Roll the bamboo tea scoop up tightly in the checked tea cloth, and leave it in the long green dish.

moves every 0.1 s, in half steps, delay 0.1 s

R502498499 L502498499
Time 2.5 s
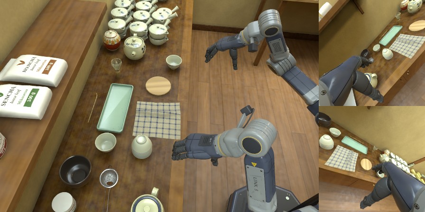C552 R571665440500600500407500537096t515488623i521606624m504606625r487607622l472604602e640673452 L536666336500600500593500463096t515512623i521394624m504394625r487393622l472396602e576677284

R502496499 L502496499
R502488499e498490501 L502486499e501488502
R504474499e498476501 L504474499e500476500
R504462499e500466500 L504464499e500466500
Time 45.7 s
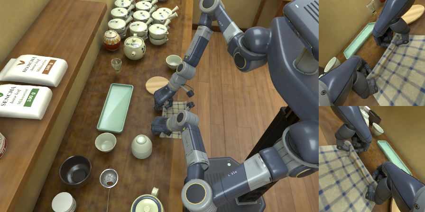C552 R513738434500600498409499458006t517528605i519554607m506544567r490542559l479540553e565640503 L512738402500600503587501451005t517471605i519447607m506456566r490458559l479459553e539680309

Rt500502500
Ri501496499 Lt500498500i500503499
Rr499500500
hold
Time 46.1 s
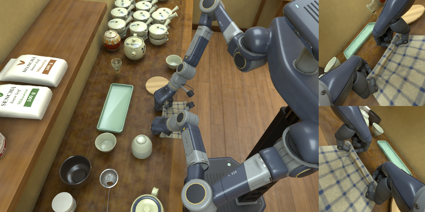C552 R513738434500600498409499458005t518529606i519554608m506544567r490542560l479540553e565640503 L512738402500600503587501451003t518470606i519447607m506456566r490458559l479459553e539680309

Rt500502500 Li501504499
Ri500497499 Lt500499500
Rt500502500i500497499
Ri500496499 Lt500498500
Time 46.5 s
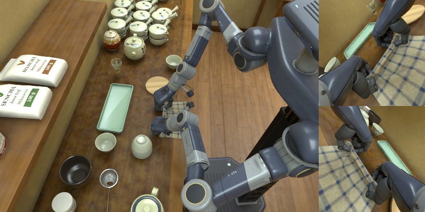C552 R513738434500600498409499458003t518530606i519552608m506544567r490541559l478540553e565640503 L512738402500600503587501452002t518469606i520448608m506456566r490458559l479459553e539680309

Rt500502499 Li500504498
Lt500498499
Ri501496498
Rm500501500e508514506
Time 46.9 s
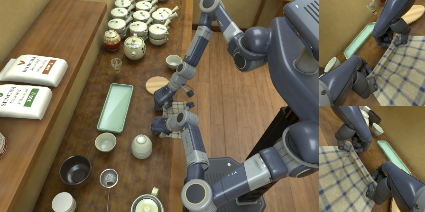C552 R513738434500600498409499458001t518531606i519551608m506543566r490541559l478540553e565640503 L512738402500600503587501452001t518468606i519448608m506456566r490458559l479459553e539680309

Rt499502499e523536515 Lm500500501
Re532550518 Ll500500501
Re534550518 Lr500500501
R502500499500500500500e535554513
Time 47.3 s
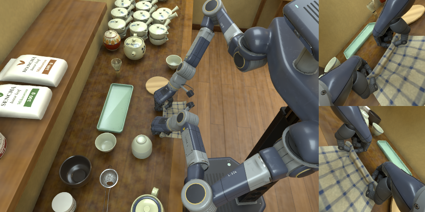C552 R513738434500600498409499458001t519532606i520551608m506544566r490541559l478540553e569647506 L512738402500600503587501452001t518468606i519448607m506456567r490458559l478459554e539680309

Re536558511
R501500498t499501500e538562508
Rm500500501l500500501e538568502
Rr500500501e539570498
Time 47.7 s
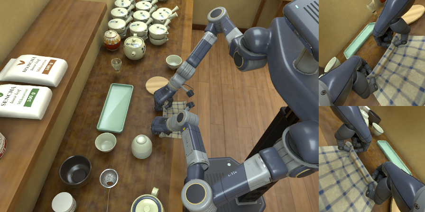C552 R513738434500600498409499458001t519532606i520552608m506544566r490541559l478540553e577659508 L512738402500600503587501452001t518468606i519448607m506456567r490458560l478459554e539680309

Re542574493
Rt499500500i500497499m500499501l501500501e541580485
R502498499m500499502r500500501l501500501e536570482 L501498498
R502482499r500500502l501500502e518532491 L502482499t499500500i500503499m500500501
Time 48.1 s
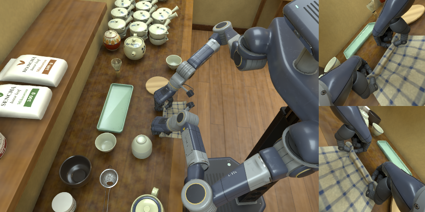C552 R513738434500600497409499458001t519532606i519552608m506544568r490541560l478540555e587676507 L512738402500600503587501452000t519468605i519449607m506456567r490458560l478459554e539680309

R498460499m500500502e496496501 L499460498i500502500m500501502r500501501l501501501
R487436499m500500502r500499502l500499502e475468509 L487434499m500501503r500501502
R475418499m500500502e459452511 L475416499t499500500l501501502
R465412499t499500500m500500502e453446509 L466412499m500500503r500500502
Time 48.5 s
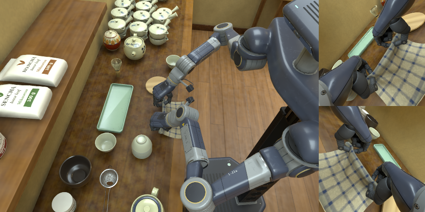C552 R511728434500600498409499458001t519531606i519551608m507543570r490541563l479540557e587677506 L510728402500600503587502452000t518468606i519449608m506457569r490459561l479460555e537676308

R456416499r500500501e449448503 L458416499r500500502l500500502
R444430501i500498499m500500502l501500501 L444430501t499500500m500500502r500500502l500500502
R438448500r500500501 L436448501m500500502
R444476501r500500501 L444478501r500500501
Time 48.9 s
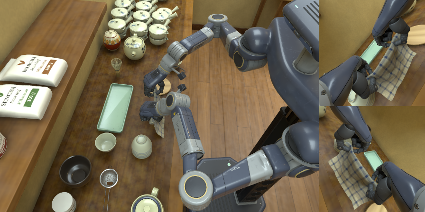C552 R500711435500600498409499458002t518531607i519551608m507543572r490541564l479539558e576666507 L498711403500600503587501451000t518469606i519449608m507457571r490459564l479460558e534666310

R463504500l500500501 L465506499e498498507
R498532499499500498500 L498532499499500498500r500500501e502510499
R529548498500500494500 L529546498500500494500e505524496
R549552497500500492500 L549552497500500492500e509532494
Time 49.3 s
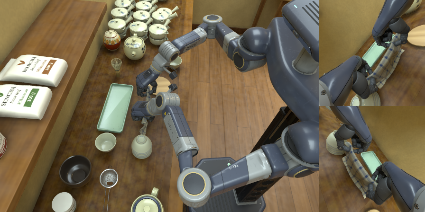C552 R495714435502600498409501458002t518531607i519551608m507543572r490541565l479539559e570666505 L493714403502600502587499451000t518469606i519449608m507457572r490459564l479461558e534665311

R557552497499500488500 L557552495501500489500e510530491
R559552496500500485500 L559554494500500485500
R557552495500500485500e521516502 L557552497500500485500
R555550495500500485500e519514501 L555548495500500484500
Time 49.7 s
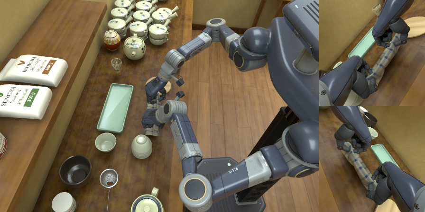C552 R507726434512599497410509458002t518531607i519551608m507543572r490541565l478539559e576671506 L506726402511599502587491451000t518469606i519449608m507457572r490459565l479461558e536672310

R551544497499500482500e510508499 L551544497499500482500
R543532497499500473500 L543534497499500473500
R531522498500500469500 L531522498498500469500i500501499m500499501
R514510498t499499499i500503499m500501501r500500501 L514510498499500482500t500501500i500497500l500500501
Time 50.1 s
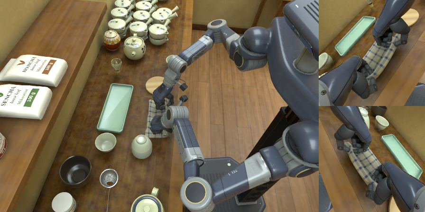C552 R518735434528596496413524458002t518531607i519551608m507543572r490541565l478539559e579673506 L516735402528596502584476452001t518469606i519449608m507457572r490459565l479461558e538677309

R500500500t499497500i499510500 L499502498t500503500i499489500r500500501
R496496499501500502500t499496500i498515500m499501502l500500501 L496498499501500502500t500505500i498484500m500500501
R495496497i498513500 L498496499501500504500i498486500
R495498497499500504500 L496496499502500506500
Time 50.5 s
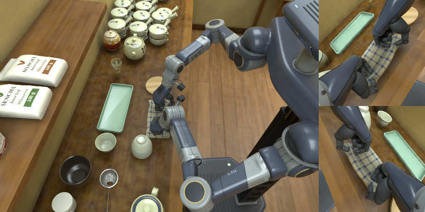C552 R518736434532595497414528458011t517527607i518562608m506544574r490541565l478539559e576672505 L516736402533595502583472452011t517472606i518437608m507456574r490459566l479461559e538678310

R496498499499500504500 L493498498
R496498499501500504500i500501500 L495498497499500504500
R496498499501500504500 L496498499499500504500
R495498497501500504500 L496498499501500504500
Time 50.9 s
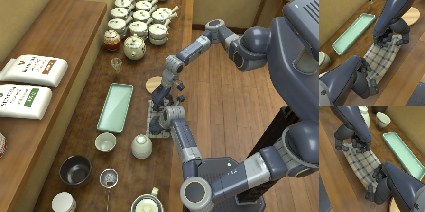C552 R516736434530595497413526458014t517526607i517567608m506544574r490541566l478539560e576673505 L515736402529596502584475452014t517474606i517432608m507457574r490459566l479461559e538678310

R496494499500500506500t500499500i500501500 L496494499502500506500t500501500i500499500
R494478500500500515500 L496480499500500515500
R490464501501500525500 L489464499500500523500e493476496
R472464510501502527500 L472464503497500526500
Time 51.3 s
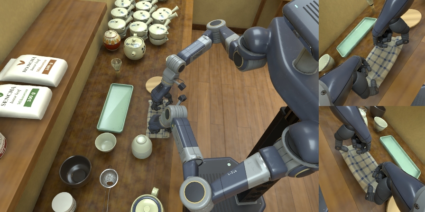C552 R514732434522598497411518458016t517526607i517568608m506544574r490541566l478539560e578673506 L513733402521598502586482452016t518475606i517431608m507457574r490459566l479461559e537677310

R451472518499502525500 L453472509492500525500
R435480526498502521500e501500502 L436480515492500523500
R435486526497502519500e494498500 L432486516491498521500
R459492515e493502498 L459492509
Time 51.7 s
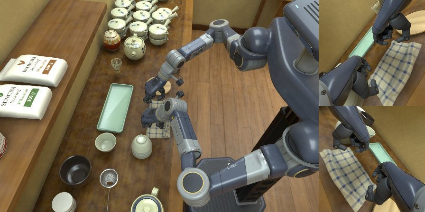C552 R501727439504600495409501459016t517526607i517568608m506544574r490541566l478539560e581673506 L500727405503600497588496452016t518475606i517431608m507457574r490459566l479461559e534672314

L490494501499500504500
R503496497501500502500
hold
hold
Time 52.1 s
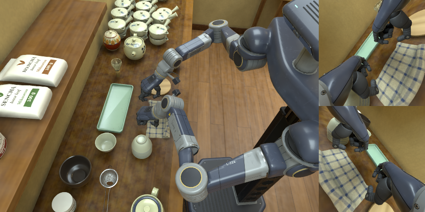C552 R498726440500600495409498459016t517526607i517568608m506544574r490541566l478539560e580673506 L496726405500600495588498453016t518475606i517431608m507457574r490459566l479461559e533670317

hold
hold
hold
R505498496
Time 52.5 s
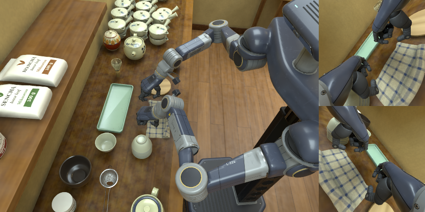C552 R498726440500600495409498459016t517526607i517568608m506544574r490541566l478539560e580673506 L496726405500600495588498453016t518475606i517431608m507457574r490459566l479461559e533670317

L504498499
hold
hold
hold
R504532499 L503532497
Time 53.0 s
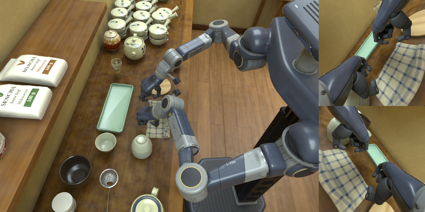C552 R498726440500600495409498459016t517526607i517568608m506544574r490541566l478539560e580673506 L497726405500600495588498453016t518475606i517431608m507457574r490459566l479461559e533670317

R508562498 L506564498e507530504
R506558498 L504560499e506526507
R502538499 L501538498
R501518498 L503518497
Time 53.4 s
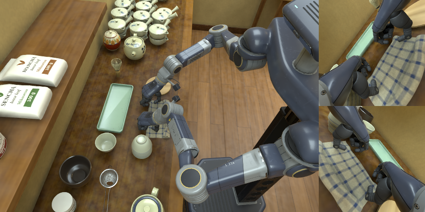C552 R499737440500600495409498459016t517526607i517568608m506544574r490541566l478539560e582679505 L497737405500600495588498453016t518475606i517431608m507457574r490459566l479461559e534675318

hold
hold
Rt501503501i500496500 Lt500496500i500504501
Rt501504501i500495500 Lt500495500
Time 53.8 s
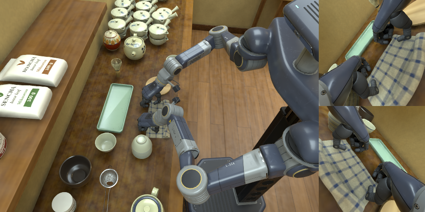C552 R499738440500600495409498459015t517526606i517568608m506544574r490541566l478539560e582680504 L497738405499600496588499453016t517475606i517431607m507457574r490459566l479461559e535676318

Li500504501
Ri501495500 Li500504501
Rt500502501i500495500 Li500504501
Ri500495500 Lt500499500i500504501
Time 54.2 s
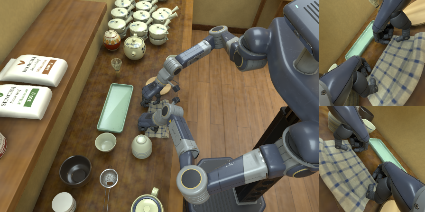C552 R499738440500600495409498459008t517530606i518563608m506544574r490541566l478539560e582680504 L497738405499600496588499453008t517470606i518436607m507457574r490459566l479461559e535676318

Rt500502501i500495500 Lt500498500i500504500
Rt501503501i501495500 Lt500497500i500504500
Ri501495500 Lt500496500i500504500
Rt500503501i500495500 Li500504501
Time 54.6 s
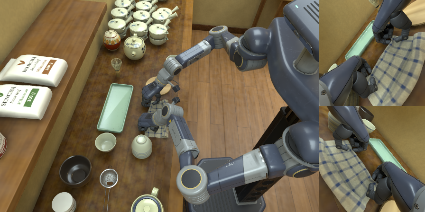C552 R499738440500600495409498459003t517533606i519558608m506544574r490541566l478539560e582680504 L497738405499600496588498453004t517467606i518441607m507457574r490459566l479461559e535676318

Rt500503501i500495500 Lt500497500i500504501
Rt500503500i501495499 Lt500497500i500504501
Rt500503500i501495499 Li500504500
Rt500503500i501495499 Lt500497500i500504500
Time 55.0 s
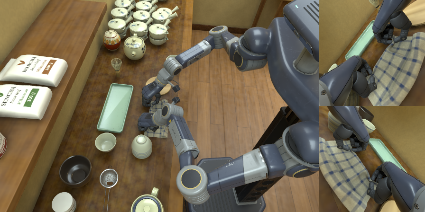C552 R499738440500600495409498459000t518536606i519553608m506544574r490541566l478539560e582680504 L497738405499600496588499453000t518464606i519445607m507457574r490459566l479461559e535676318

Rt500498501 Lt500497500i500504500
Rt500501500i500498499 Li500504500
Rt501505498i501494497m500500498r500500499l501500498 Lt500496500
Rt501509496i501492495m501500497r500500497 L503504497t500496500i501504500
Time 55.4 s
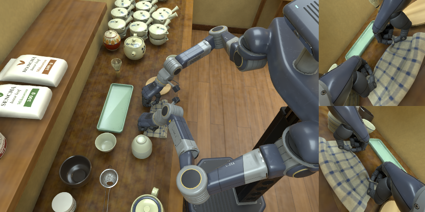C552 R499738440500600495409498459000t518536606i519551608m506544574r490541566l478539560e582680504 L497738406499600496588499453000t518462607i519447608m507457574r490459566l479461559e535676318

Rt501510495i502491494l501501497 Lt500500499i500501500
Rm500500497r500500497 Lt501496498i501504498
Rm500500497r500500497l501501497 Lt501492495i501507495m500500497r500500497l500500498
Rm500500497 Lt501489494i502510494
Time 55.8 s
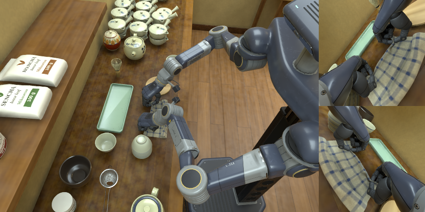C552 R499738440500600495409498459000t518537605i519551607m506544571r490541562l479540556e582680504 L497738406499600496588499453000t518462606i519448608m507457574r490459566l479461559e535676318

Rm500500497r500500497l500500498 L503504497i502509495m500500497l501500497
Rm500500497r500501497l500500498 Lm500500497r499500497
Rm500500497l500500498 Lm500500497l501499498
Rm500500497r500501497l500501498 Lm500500497r500500497l500500498
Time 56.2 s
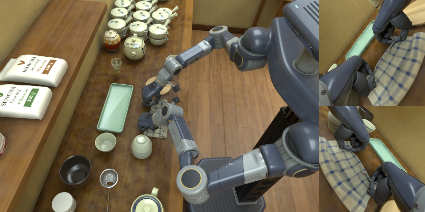C552 R499738440500600495409498459000t518537605i519551607m507544567r490541559l479540554e582680504 L497738406499600496588498453000t518461606i519448607m507456570r490459562l479460556e535676318

Rm500500497l500501498 Lm500500497r500500497l500500498
R504498499501500502500r500501498 L503498497498500501500m500500497l500500498
R508474498500500508500m500501498l500501499 L510474497498500507500m500500497r500499497l500499498
R512450499501500512500r500501499 L514448498500500515500m500500497l500499498
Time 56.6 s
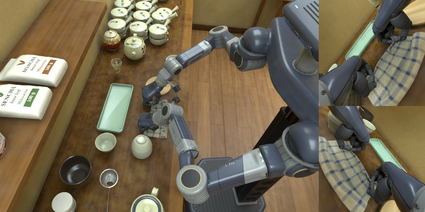C552 R499738440499600495409497459000t518537606i519551607m507544564r490542557l478541551e582680504 L497738405499600495588499453000t518461606i519448607m507456566r490459559l479460554e535676318

R510460499501500510500 L510458497r500499498l500499498
L505484496m500499498r500499498
R501498498 Ll500499499
Re494492502 Lr499499499
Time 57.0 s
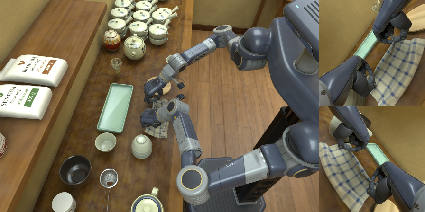C552 R500731440493600495409491459000t518537606i519551608m507545563r490543556l478542551e586679505 L499731405493600495588504453000t518461606i519448607m507456563r490458556l478459551e534674316

hold
L504498499501500502500
Lr500499500
L501500498
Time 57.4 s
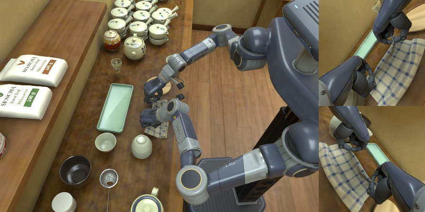C552 R500732440493600495409491459000t518537606i519551608m507545563r490543556l478542551e586678506 L498731405492600495588504453000t518461606i519448607m507455563r490458556l478458551e534674316

hold
R508494498501500502500 L508494498501500502500e498492499
R532472497501500510500 L537470498501500510500e496486495
R562456498500500516500 L567452496500500516500e498488494
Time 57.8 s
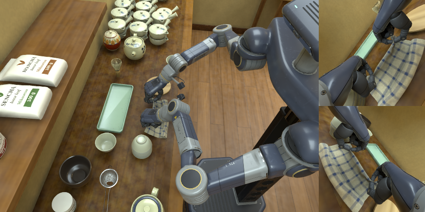C552 R501730440491600495409490459000t518537606i519551608m507545563r490543556l478542551e587678506 L499730405491599495588506453000t518461606i519448607m507455563r490457556l478458551e534673316

R582464496501500520500 L588460495501500520500e501498502
R584482496501500520500e609504489 L588482495501500520500e503506512
R565502495500500515500e583482494 L572506497500500515500
R547518498501502510500e543452507 L553520498499500511500
